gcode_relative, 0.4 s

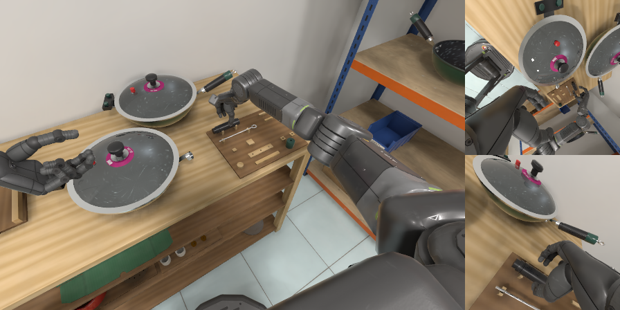R 676 -252 67, 0 0 -100, 99 15 0, 42, tips 15 18 124, 24 75 125, 6 75 126, -10 40 66, -21 39 60. L 445 133 307, 25 -97 0, 0 0 100, 44, tips 15 -18 124, 24 -76 125, 7 -76 125, -10 -40 66, -22 -39 60. Base. Head -22 50. Camera 64 -28 632, 59 -24 -77, -38 -93 0

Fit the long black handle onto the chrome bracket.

T1 G91 G1 X0.5 Y0.1 Z-24.6 A0.0 B0.0 C0.0 S41.9
T2 G91 G1 X0.0 Y0.0 Z0.0 A0.0 B0.0 C0.0 S43.7
